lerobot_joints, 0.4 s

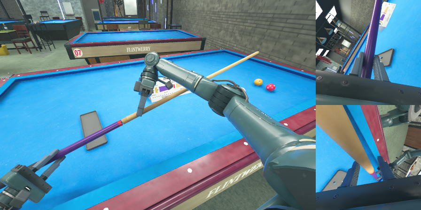R joints 77 28 -64 61 114 -108 -30, 500 -131 233, -47 49 -73, -77 16 61, 43. L joints 1 45 -22 109 -51 13 -155, 496 172 144, 74 -67 -2, -26 -27 -93, 23. Torso joints 373. Base. Head -24 36. Camera 110 -35 556, 74 -33 -59, -41 -91 0
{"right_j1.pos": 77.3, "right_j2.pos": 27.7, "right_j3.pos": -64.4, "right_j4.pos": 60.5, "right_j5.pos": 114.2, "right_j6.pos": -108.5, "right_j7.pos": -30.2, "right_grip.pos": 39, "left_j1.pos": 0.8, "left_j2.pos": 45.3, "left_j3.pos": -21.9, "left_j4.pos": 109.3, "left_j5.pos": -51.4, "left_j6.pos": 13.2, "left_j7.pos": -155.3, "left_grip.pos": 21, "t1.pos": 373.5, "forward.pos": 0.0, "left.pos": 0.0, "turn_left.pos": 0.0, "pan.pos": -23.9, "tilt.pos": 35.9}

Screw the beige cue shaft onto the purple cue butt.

{"right_j1.pos": 78.2, "right_j2.pos": 28.5, "right_j3.pos": -66.1, "right_j4.pos": 61.2, "right_j5.pos": 115.3, "right_j6.pos": -107.3, "right_j7.pos": -30.8, "right_grip.pos": 42, "left_j1.pos": 1.9, "left_j2.pos": 46.4, "left_j3.pos": -22.8, "left_j4.pos": 109.3, "left_j5.pos": -51.4, "left_j6.pos": 13.8, "left_j7.pos": -154.5, "left_grip.pos": 0, "t1.pos": 372.9, "forward.pos": 0.0, "left.pos": 0.0, "turn_left.pos": 0.0, "pan.pos": -23.9, "tilt.pos": 35.9}
